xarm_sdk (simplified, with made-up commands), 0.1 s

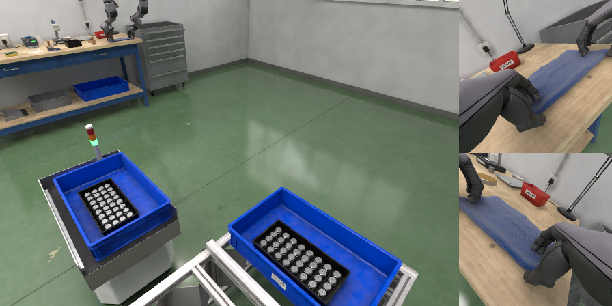R 470 -113 417, 3 20 -98, 93 37 10, 46, tips 15 17 124, 23 77 125, 5 78 125, -13 77 122, -34 78 109. L 436 120 418, 7 -27 -96, -97 21 -13, 30, tips 15 -24 124, 22 -69 125, 5 -69 125, -13 -70 122, -33 -70 109. Base. Camera -3012 1079 1046, 65 -51 -56, -62 -78 0
right.set_servo_cartesian([469.8, -112.8, 417.2, 174.1, -9.8, 112.5])
right.set_gripper_position(404)
right.move_thumb(15.0, 16.6, 124.4)
right.move_index(23.2, 76.9, 125.2)
right.move_middle(5.0, 77.6, 125.3)
right.move_ring(-13.5, 77.1, 121.9)
right.move_little(-34.5, 77.7, 109.4)
left.set_servo_cartesian([436.3, 119.9, 417.5, -172.2, -14.6, -103.9])
left.set_gripper_position(266)
left.move_thumb(15.0, -24.3, 124.3)
left.move_index(22.5, -69.1, 125.1)
left.move_middle(5.0, -69.5, 125.0)
left.move_ring(-12.8, -69.7, 121.7)
left.move_little(-33.0, -70.5, 109.5)
base.move(0.0, 0.0, 0.0)

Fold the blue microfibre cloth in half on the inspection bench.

right.set_servo_cartesian([469.4, -113.2, 414.1, 174.1, -9.8, 112.5])
right.set_gripper_position(361)
right.move_thumb(15.0, 21.1, 124.4)
right.move_index(23.2, 73.9, 125.2)
right.move_middle(5.0, 74.1, 125.3)
right.move_ring(-13.5, 73.6, 121.9)
right.move_little(-34.0, 74.7, 109.4)
left.set_servo_cartesian([436.3, 119.9, 415.2, -172.3, -14.6, -103.9])
left.set_gripper_position(235)
left.move_thumb(15.0, -27.8, 124.3)
left.move_index(22.5, -66.6, 125.1)
left.move_middle(5.0, -66.9, 124.9)
left.move_ring(-12.8, -66.1, 121.6)
left.move_little(-32.5, -67.0, 109.5)
